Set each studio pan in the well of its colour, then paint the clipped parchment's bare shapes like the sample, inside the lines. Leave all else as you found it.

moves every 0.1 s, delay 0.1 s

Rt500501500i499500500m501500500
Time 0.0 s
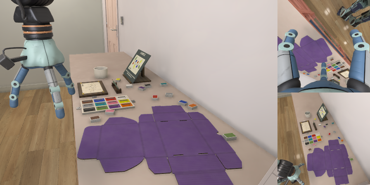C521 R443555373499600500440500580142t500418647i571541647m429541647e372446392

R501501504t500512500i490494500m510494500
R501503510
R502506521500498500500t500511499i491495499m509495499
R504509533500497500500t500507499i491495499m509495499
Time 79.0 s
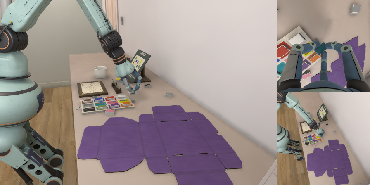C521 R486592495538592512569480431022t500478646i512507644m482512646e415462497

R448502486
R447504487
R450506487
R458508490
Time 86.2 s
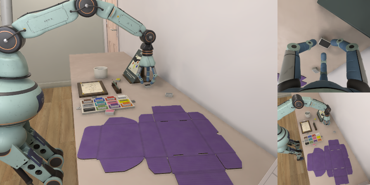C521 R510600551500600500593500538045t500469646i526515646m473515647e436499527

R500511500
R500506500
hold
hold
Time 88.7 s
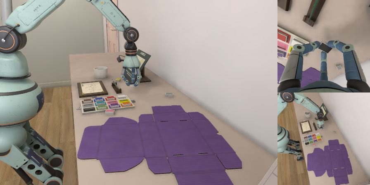C521 R485594522500600500594500535026t500480647i518510647m480512646e421469511

R466500459t500504498i494497497m505498498
R466500459499501500500t500503498
R465500459499501500500t500502499i495498498m504499499
R465500459500502501500t500503499i495497498m505498498
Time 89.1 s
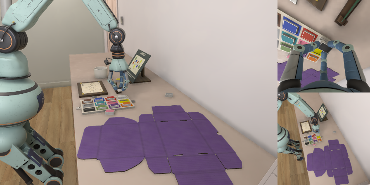C521 R470594504501600500594499533027t500480646i518510647m480512646e414462503

R466501460t500504499i493496498m506497498
R466502459499501500500t500505498i493496497
R466502460499501500500t500503499i495497498m504498499
R466503460499502501500i494497498
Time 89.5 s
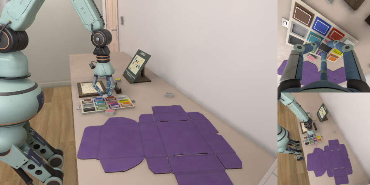C521 R455594486501600500595499531026t500480646i518510647m480512647e408457495

R469506464m505498498
R476508470
R483509479m505499499
R492509491i495498498m504499499
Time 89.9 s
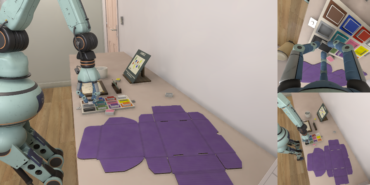C521 R443597472500600500595500530027t500480647i518510647m480512647e407457489

R497507497t500502499m503499499
R499504499i496498498m503499499
hold
hold
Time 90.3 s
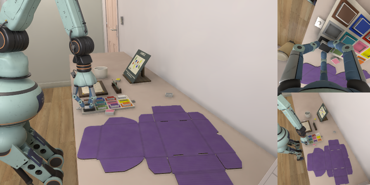C521 R441599470500600500595500530027t500480646i518511647m480512647e408458488

Rt500503499i495498498m505499498
Ri494497498m505498498
hold
hold
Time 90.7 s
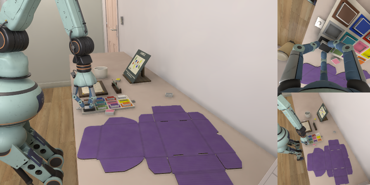C521 R441599470500600500595500530027t500480646i518511647m480512647e408458488

R500503500500497500500
R500505500500494500500
R500506500500495500500
R500505500
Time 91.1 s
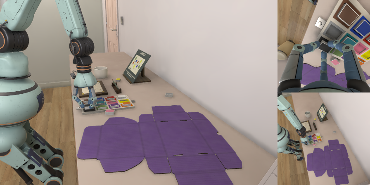C521 R441601470500600500594500535027t500480646i518511647m480512647e409459487

R500505500
R500504500
hold
hold
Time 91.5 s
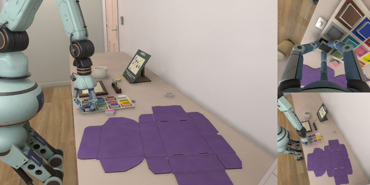C521 R441603470500600500593500536027t500480646i518511647m480512647e411460487

R500500500
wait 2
Rt500501500i497499499m502499500
Rt500501500i499500500m501500500
Rt500498500i502501500m498501500
Rt500496500i504502500m497502500
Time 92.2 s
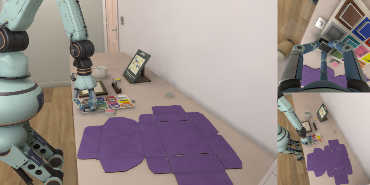C521 R441603470500600500593500536028t500479647i519511647m479512647e411460487

Rt500493500i505503500m495503500
Rt500495500m497502500
Rm500500499
Ri501501500
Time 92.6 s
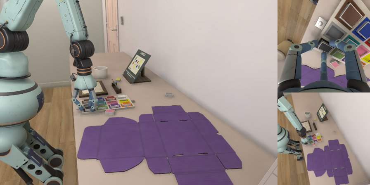C521 R441603470500600500593500536038t500473647i523514647m476514646e411460487

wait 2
R500494500t500495500i504502500m496502501
R502486500501500500500
R512476498505499499500m497502500
R525473496509497499500
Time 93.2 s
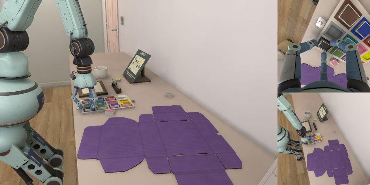C521 R442599470500600501593500536045t500469647i526515647m473515647e407457487

R539481493512496499500
R547493492514496498500
R543504493512497498500
R534509495508498498500
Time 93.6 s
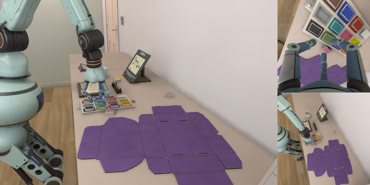C521 R459592468501598519591491540047t500468647i527516647m473516646e413463481

R520510497504500499500
R507509499
R501507500500500499500
hold
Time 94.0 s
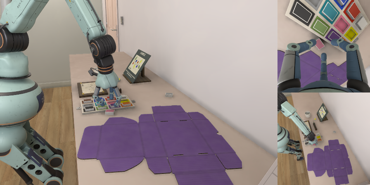C521 R466596467502597524591488540047t500468647i527516647m473516646e417468478

hold
hold
hold
R500505500t500494500i505503500m495503500
R500511500500499500500
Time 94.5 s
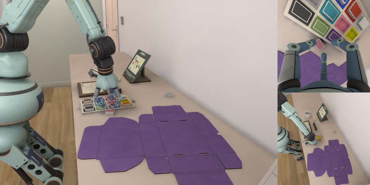C521 R466597467503597524591487540047t500468647i527516647m473516646e417468478

R500514500
R500513500
R500510500
R500507500m499500500
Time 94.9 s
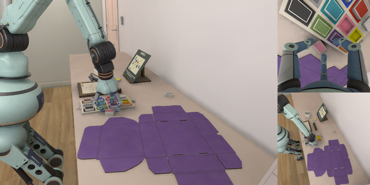C521 R466602467502597524590488541058t500463647i532518647m468519647e420472477

hold
hold
Rt500505500i495498500m504498500
Rm509495500
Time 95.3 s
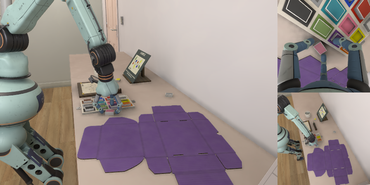C521 R466603467502597525590487541058t500463647i532518647m468518647e420472477

Rt500505500m504498500
Rt500505500i495497500m504498500
R500502499t500505500m503498500
Ri495497500
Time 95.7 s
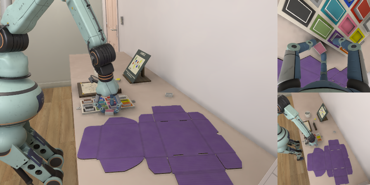C521 R466603467502597525590487541048t500470647i532518647m474515647e420472477

Rt500501500m500499500
hold
Ri494497499
Rt500502499i497499499m502499499
Rt500505498i493496498m506496498
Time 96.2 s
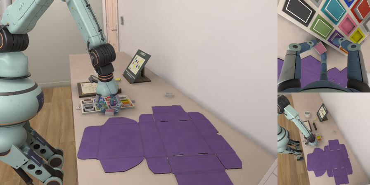C521 R466603467503597525590487541048t500470647i532518647m474515647e420472477

Rt500506498i492495498m508495498
R500501500i494496499m507495498
R500496500i497498500m506494498
R500490502499499500500t500506499i500500501
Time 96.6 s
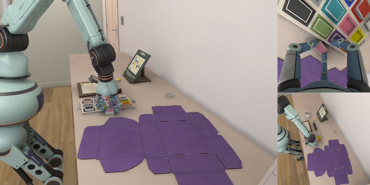C521 R466603467502597525590487541041t500472646i525515645m477516646e420472477

R500481508499495500500t500505499i498499500m504493498
R499476516500490500500
R499480527500486500500
R499488536500484501500
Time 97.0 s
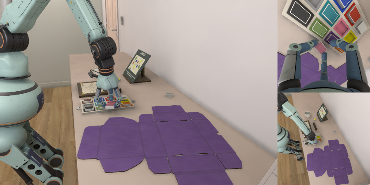C521 R466595472500597525586487550040t500472647i524514646m476516647e416466482

R500496538500484501500
R500501536500485500500
R499507531501488500500
R499512524501492500500
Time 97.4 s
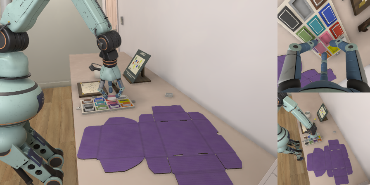C521 R466593488494597523572488568039t500472647i523513645m476516647e417465490

R500512513
R501508504500499500500
R500505500i500500499m503492498
hold
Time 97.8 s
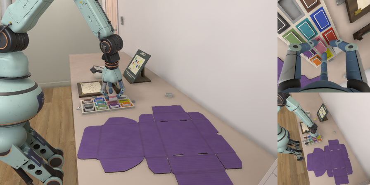C521 R466598492493597523568488572039t500472647i523513645m476516647e420468492

R500501500
hold
hold
hold
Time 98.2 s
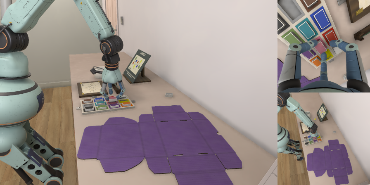C521 R466598492493597523569488572040t500472647i523513645m475515647e420468491

R500503499500499500500
R499506499
R500506499
R500505499
R500505500
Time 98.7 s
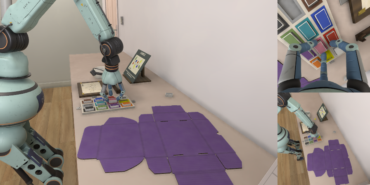C521 R466600492493597523568488572040t500472647i523513645m475515647e421469491

R499504500
R500502500
R500501500
hold
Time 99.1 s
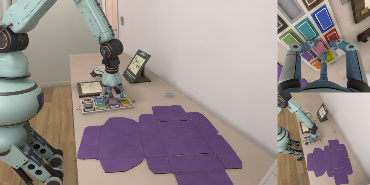C521 R465602492493597523568488572040t500472647i523513645m475515647e422470491

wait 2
Rt500503499m503497499
Rt500501500m501500500
Rt500498500i502501500m498501500
Rt500496500i503502500m496501500
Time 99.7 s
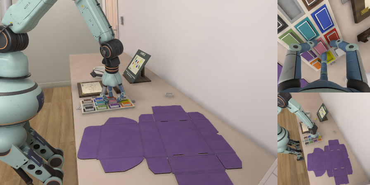C521 R465602492493597523568488572041t500472647i523513645m474516647e422470491

Rt500496500i502501500
hold
Rt500498500
Rt500498500
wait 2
R500494500t500495501i502501501m496502500
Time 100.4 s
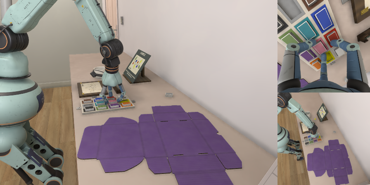C521 R465602492493597523568488572047t500468646i525515645m472516647e422470491

R500487502t500495500i504502501
R500478512499502500500t500498500m498501500
R500474524498504500500i503502501
R500477537497505500500
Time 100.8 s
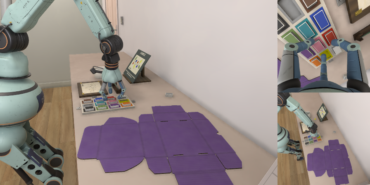C521 R465595495493597522569488571054t500464647i528516645m469518647e417464495

R500483547496506501500t500501500i502501501
R500489552496507501500
R500493554496508500500m501500500
R500496552496508500500
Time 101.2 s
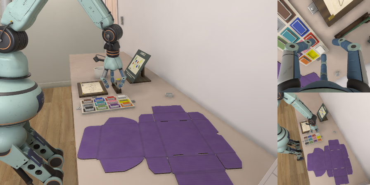C521 R465588515494598517576493565055t500465647i530517646m469518647e412460506

R500498553496507500500
R500499552497507500500
R500500553497507499500
R499501552497507499500
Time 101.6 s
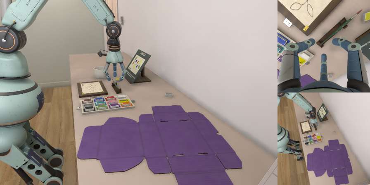C521 R465587538496599511583497556054t500465647i530517647m470518647e411461518

R500501552497508499500
R500503552496508500500
R500505553496507500500
R500507551497507499500
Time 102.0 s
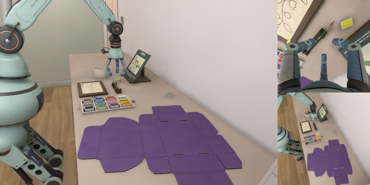C521 R465588561498600504588500547054t500465647i530517647m470518647e412466530

R500510547497507499500
R500514538498506499500
R500516528499504499500
R500514515
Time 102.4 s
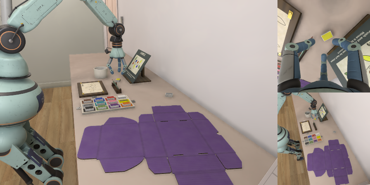C521 R465593579500600500592500539054t500465647i530517647m470518647e414474541

R500510505
R500506500
R500503500
hold
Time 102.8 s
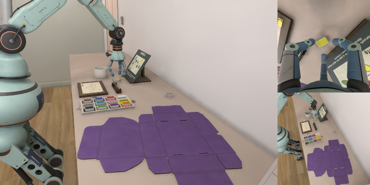C521 R465597582500600500592500538054t500465647i530517647m470518647e415476542

hold
hold
R500505499500499500500t500502499i498499499m502498499
R499510500t500505499i493496498m507496498
R499514500500499500500t500501500i499499500m502499500
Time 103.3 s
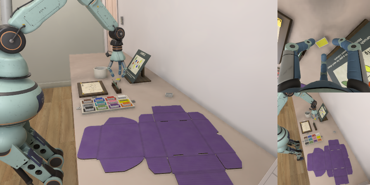C521 R465599582500600500592500539052t500466646i530517646m470517646e415477543

R499514500t500504499i495498499m505497499
R499511500t500500501i501500501m500500501
R500506500t500504499i496498499m504497499
R500503500t500500501i500500501m500499500
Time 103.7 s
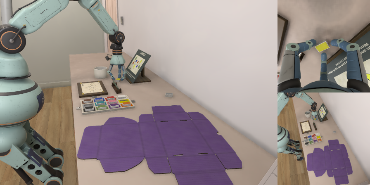C521 R465604582500600500592500539045t500469646i526515646m474515646e417480544

Rt500504499i495497499m505497499
Rt500499501i501501501m498501501
Ri502501501
Rt500504501i498499501m502499501
hold
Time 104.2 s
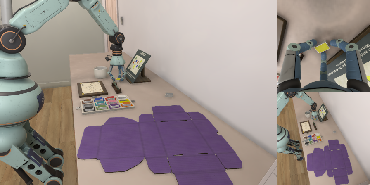C521 R465604582500600500592500539042t500470647i525515647m475514646e417480544

Rt500505500i496498500
Rt500506500i496497500m504498500
Ri496498500m504498500
Rt500503499i496498499m504498499
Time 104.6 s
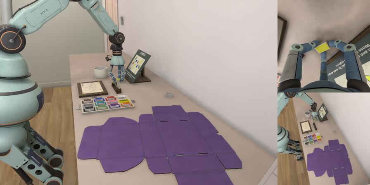C521 R465604582500600500592500539030t500478647i520511647m480512647e417480544

Rt500504498i494497497m507496497
Rm506496497
Rt500505499i496498499
R500496500t500504499i497499500m505496499
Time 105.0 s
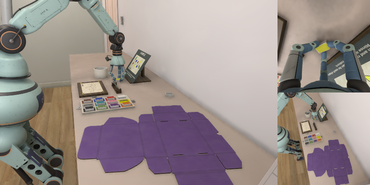C521 R465604582500600500592500539027t500478646i518510646m481511646e417480544

R500490499500501500500
R500480497500504500500i497498499
R501473492500507500500m505496498
R504470480500511500500
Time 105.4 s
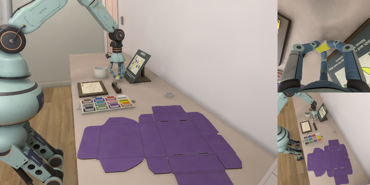C521 R465597580500600500594500534027t500478647i518510646m481512647e414475541

R506472467500515500500
R508481457500518500500
R509492452500518500500
R510498450500518501500
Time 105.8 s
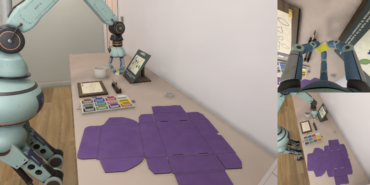C521 R468589563501600500599499510027t500478647i518510646m481512647e412467531

R509500450499517501500
R509500450499517500500
R509500451499517500500m505495497
R509500450500518500500
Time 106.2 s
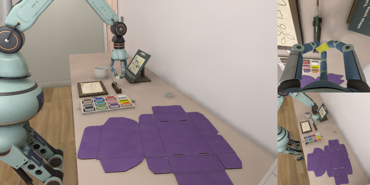C521 R472588541500600500599500484027t500478647i518510646m481511647e414464521

R509500450500517500500
R509500450499517500500
R509500450499517500500
R509500450499517500500
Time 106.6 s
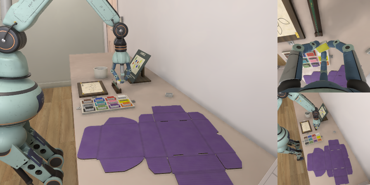C521 R476588520500600500591500459027t500478647i518510646m481511647e416464511

R509501450499518500500
R508506454500517500500
R507512458500515500500
R505518469499511499500
